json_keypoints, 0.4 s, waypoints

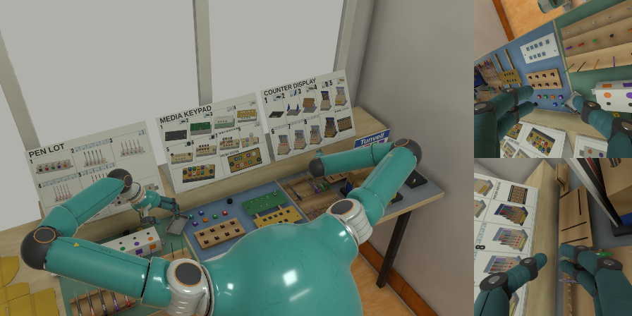R 504 -525 148, 57 -61 -55, -73 -7 -68, 15, tips 0 -16 145, 12 16 147, -12 15 146. L 421 160 235, 1 -50 -87, 34 82 -47, 50, tips 0 34 145, 12 -33 147, -12 -32 146. Base. Camera -542 394 1259, 69 -35 -63, -45 -89 0
{"right": {"points": [435.8, -451.4, 213.4, 517.1, -523.6, 159.7, 491.8, -526.1, 136.1], "thumb": [0.0, -16.4, 145.2], "index": [11.5, 15.8, 147.1], "middle": [-11.5, 15.0, 146.5]}, "left": {"points": [420.4, 220.5, 338.7, 433.1, 188.7, 218.5, 409.7, 131.9, 251.3], "thumb": [0.0, 34.0, 145.2], "index": [11.5, -32.9, 146.6], "middle": [-11.5, -32.5, 146.2]}, "base": [0.0, 0.0, 0.000]}

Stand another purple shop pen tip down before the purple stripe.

{"right": {"points": [481.7, -454.7, 214.8, 535.9, -522.8, 130.3, 514.4, -504.3, 109.1], "index": [11.5, 15.1, 147.0], "middle": [-11.5, 15.5, 147.4]}, "left": {"points": [419.4, 219.9, 338.3, 433.4, 188.3, 218.2, 410.2, 131.1, 250.8], "thumb": [0.0, 32.8, 145.5], "index": [11.5, -32.3, 146.5], "middle": [-11.5, -32.8, 146.3]}, "base": [0.0, 0.4, 0.000]}
